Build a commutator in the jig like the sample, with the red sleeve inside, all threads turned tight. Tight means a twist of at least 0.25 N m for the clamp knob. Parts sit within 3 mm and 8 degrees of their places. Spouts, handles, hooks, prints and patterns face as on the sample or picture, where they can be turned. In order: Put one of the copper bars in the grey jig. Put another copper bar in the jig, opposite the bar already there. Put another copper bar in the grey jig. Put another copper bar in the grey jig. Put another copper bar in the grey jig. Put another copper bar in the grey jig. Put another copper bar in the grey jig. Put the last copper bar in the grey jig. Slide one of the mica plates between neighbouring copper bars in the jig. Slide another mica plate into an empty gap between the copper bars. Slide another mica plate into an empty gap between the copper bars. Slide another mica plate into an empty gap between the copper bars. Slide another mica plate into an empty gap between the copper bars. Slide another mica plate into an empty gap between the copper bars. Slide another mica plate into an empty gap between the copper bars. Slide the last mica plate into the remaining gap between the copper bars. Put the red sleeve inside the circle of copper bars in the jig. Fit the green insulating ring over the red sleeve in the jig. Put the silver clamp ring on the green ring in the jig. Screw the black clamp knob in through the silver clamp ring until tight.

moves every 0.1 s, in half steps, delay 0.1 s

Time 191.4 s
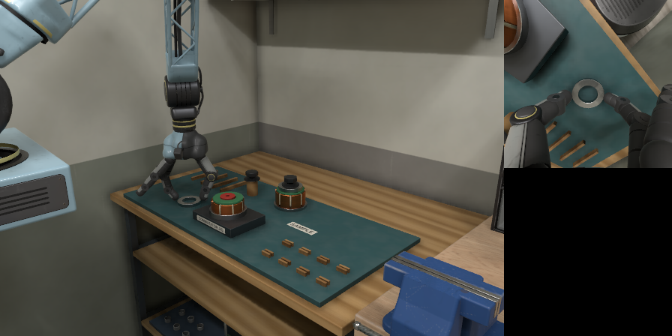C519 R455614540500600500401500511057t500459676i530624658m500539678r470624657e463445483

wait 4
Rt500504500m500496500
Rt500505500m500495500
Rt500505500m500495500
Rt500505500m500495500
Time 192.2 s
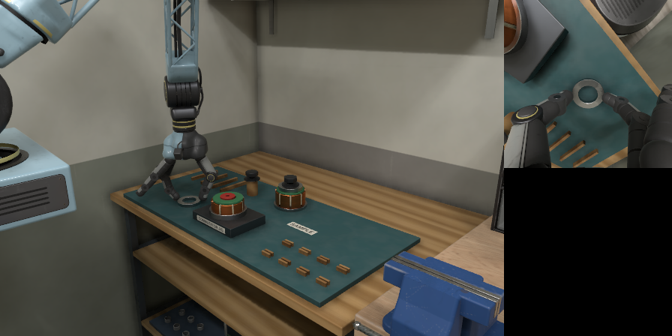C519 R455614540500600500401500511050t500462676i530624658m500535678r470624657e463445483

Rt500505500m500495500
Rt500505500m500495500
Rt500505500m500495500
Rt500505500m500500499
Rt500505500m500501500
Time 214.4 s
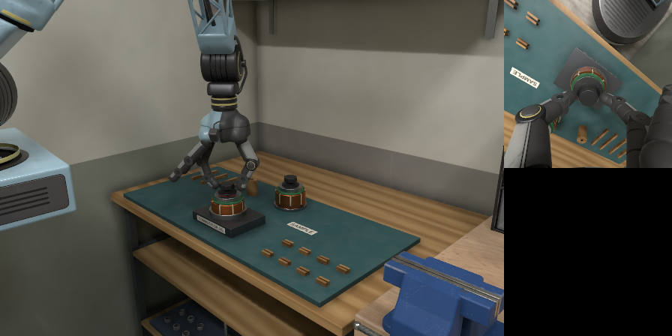C519 R484594509500600500400500507042t500466676i530625657m500531678r470625657e468432442

R500500500500442500500
R500500500500472500500
hold
hold
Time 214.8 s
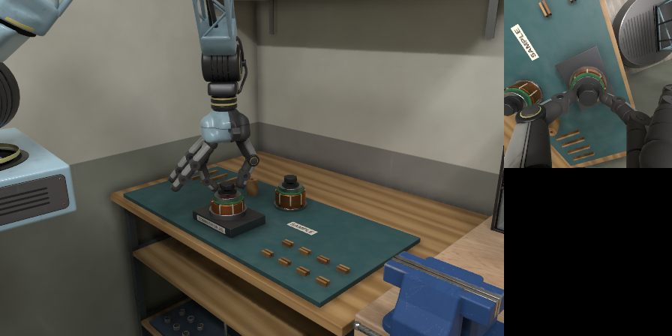C519 R484594509500600500404500472042t500466676i530625657m500531678r470625657e471434439

Rt500502500m500499501
Rt500506499m500496500
Rt500506500m500495500
Rt500506500m500495500
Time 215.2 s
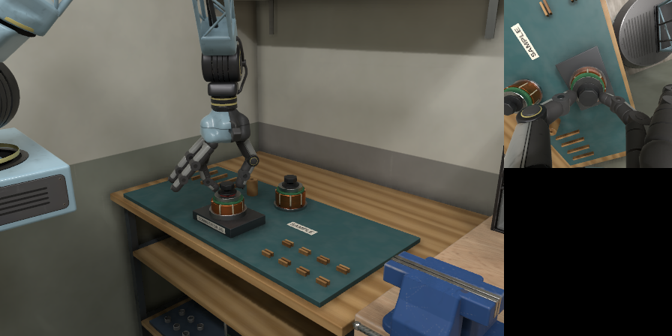C519 R484594509500600500404500473035t500470676i530625657m500528678r470625657e471434438

Rt500505500m500495500
Rt500501500m500499500
Rt500510497i500498502m500485495r500497503
Rt500519492i500494505m500470487r500493506
R500500500500504500500t500526489i500492507m500460481
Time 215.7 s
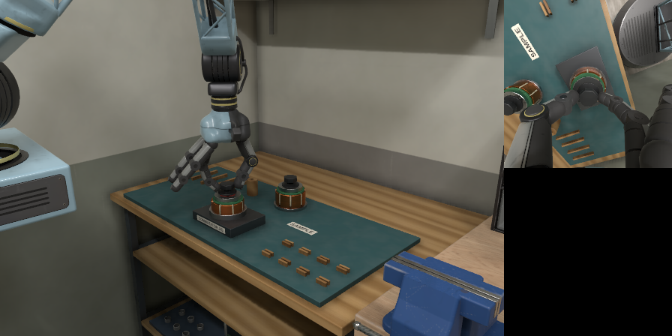C519 R484594509500600500404500473032t500472676i530625657m500527678r470624657e471434438

R500500500500528500500i500492507r500492506
R500498500500556500500t500526489i500492506r500492506
R500498500500582500500i500492506r500492506
R500498502500598500500i500492505r500492505
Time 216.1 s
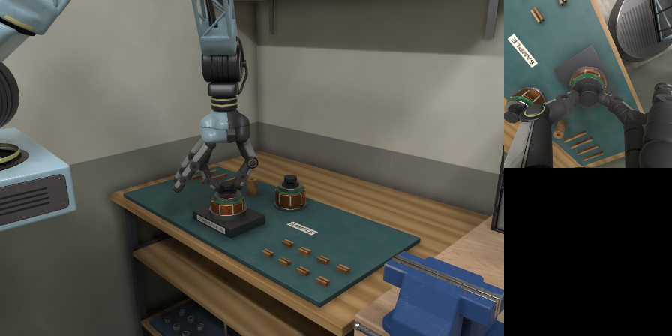C519 R484594509500600500400500491028t500474675i530616665m500525677r470615664e469433441

R500498502498606500500t500525490i500492505r500492505
R500500502498610500500r500492505
R500500502498612500500i500493504r500492505
R500498502500612500500i500494503r500492504
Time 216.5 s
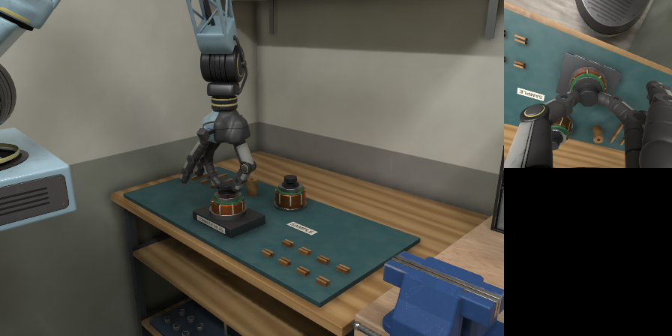C519 R484594509499600500420500560028t500474675i530606671m500525677r470606671e462429449

R502500502500612500500
R502500502500614498500i500495502
R502500502498616500500i500495502r500496502
R502500502498618500500
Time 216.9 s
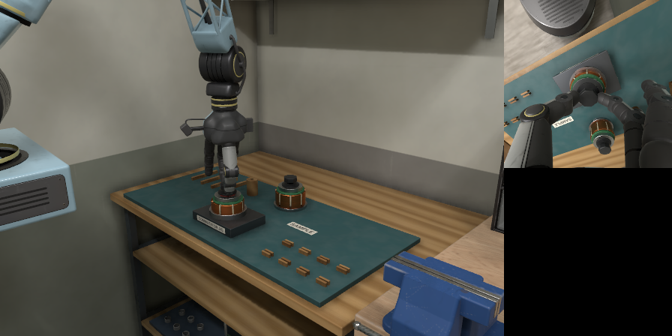C519 R484594509500600501487499599028t500474675i530600674m500525677r470598675e454426458

R502500500498618500500i500496502r500497501
R502500500498618498500e469494537
R504500501500618500500
R504500501500618500500
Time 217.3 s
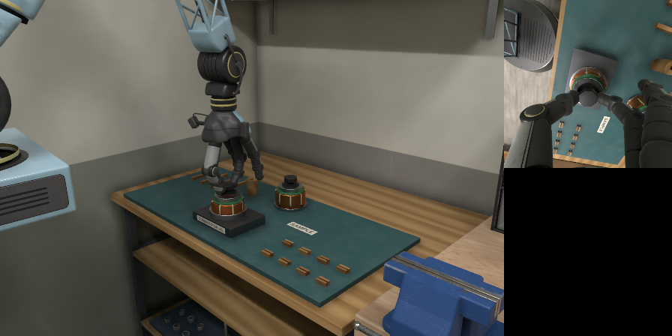C519 R484594509500600500572500569028t500474675i530595676m500525677r470594676e446424467

R504500501500618500500
R502500500498618500500
R502500498498618500500
R502500498498616500500
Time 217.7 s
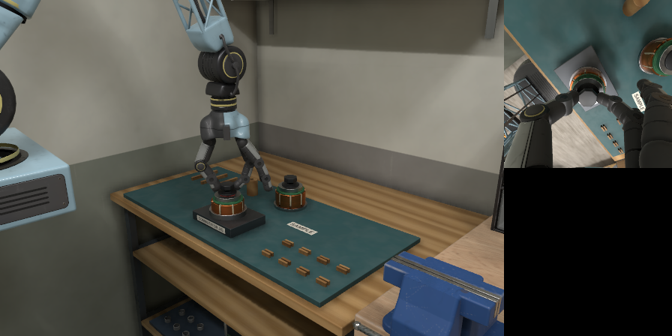C519 R484594509500600500600500503028t500473676i530594677m500525677r470594676e441424473

R502500498498616498500
R504500499498618498500
R502500498500618500500
R502500498500618500500
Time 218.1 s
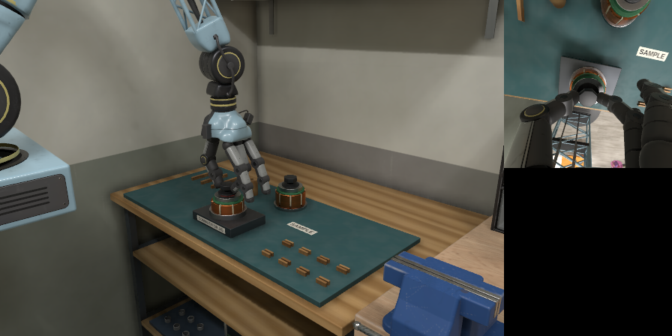C519 R484594509500600500570500429028t500473676i530594677m500524677r470594676e433425482

R502500498500616500500
R502500498498614500500
R502500498498604500500
R502500498498588500500
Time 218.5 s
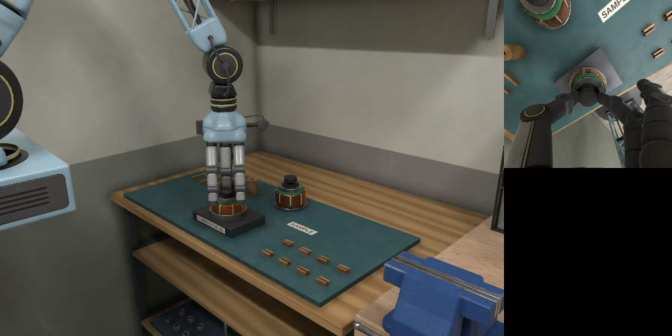C519 R484594509500600500486500401028t500473676i530594677m500525677r470594676e424428493

R502500498498560498500
R502500498500528500500
hold
hold
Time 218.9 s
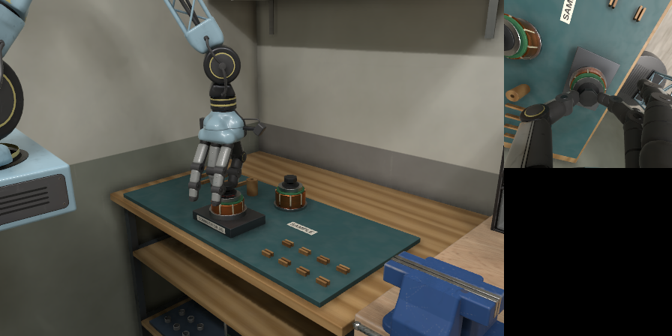C519 R484595509500600500452500413028t500473676i530594677m500525677r470594676e422429496

Rt500520493m500470488
Rt500507498m500489497
Rt500499500m500499500
Rm500500499
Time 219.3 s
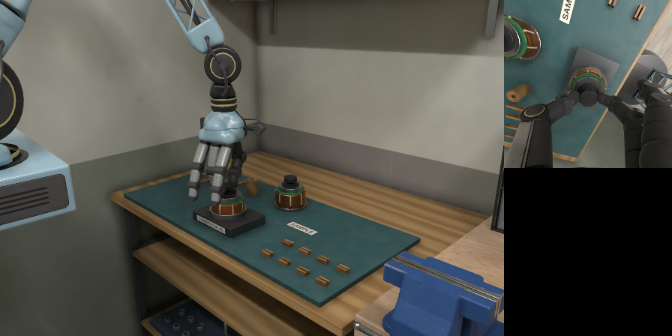C519 R484594509500600500452500412032t500472676i530594677m500527678r470594676e422429496

Rt500499500m500500499
Rt500499500
Rt500497500m500502500
R500500498t500494500i500510495m500504500r500510495
Ri500519490m500505501r500517491
Rt500497500i500520489m500503500r500517491
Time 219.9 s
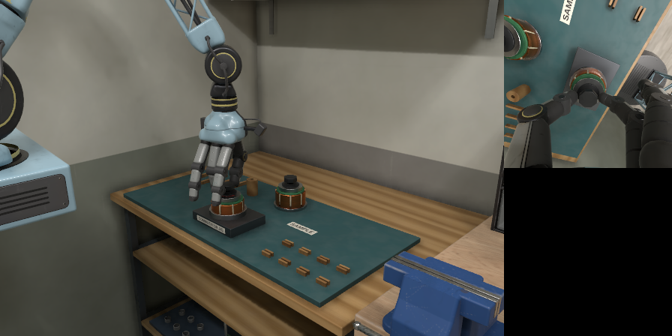C519 R484594509500600500452500412040t500467676i530603673m500531678r470602672e422429496

R500500500500496500500i500516489r500516490
R500500500500472500500i500509493r500514489
R500500500500444500500i500505496r500511491
R500500498500416500500r500508494
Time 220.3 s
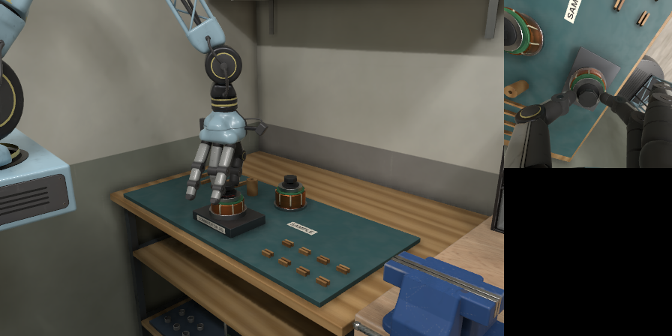C519 R484595509500600500470500405042t500466676i530616665m500532678r470620660e424428494

R500500498500398500500i500505496
R500500500500388500500i500505496
R500498502500384500500i500505495
R500498500500384500500
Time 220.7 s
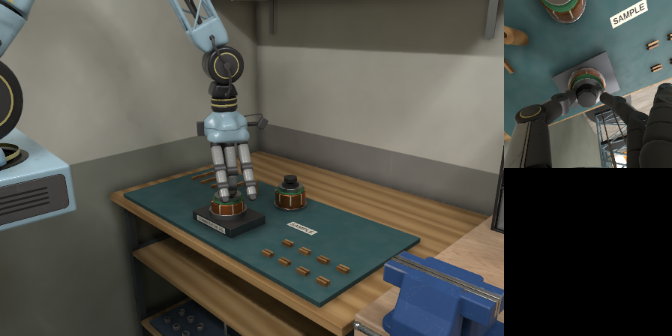C519 R484595509501600499544499410042t500466676i530621660m500532678r470624657e430426486

R500498500502384500500i500504496
R500500500502384502500i500503497
R500500500500382502500i500503497
R500500500500382500500
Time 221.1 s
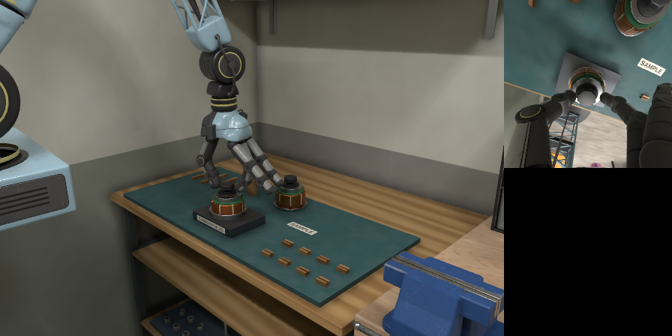C519 R484594509500600500596500472042t500466676i530619662m500532678r470624657e437424478

R500498500502384500500i500503497
R500498500502384502500i500503497
R500500500500384502500i500503497
R500500502500384500500i500503497
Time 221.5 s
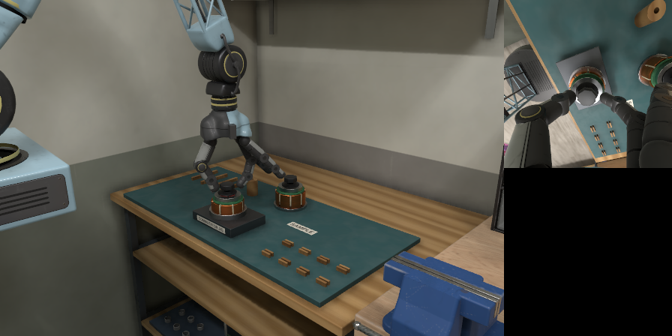C519 R484594509500600500590500543042t500466676i530617664m500532678r470624657e442424471

R500500500502384500500i500504496
R500498498502384500500
R500500498500384500500i500506495
R500500502500382500500
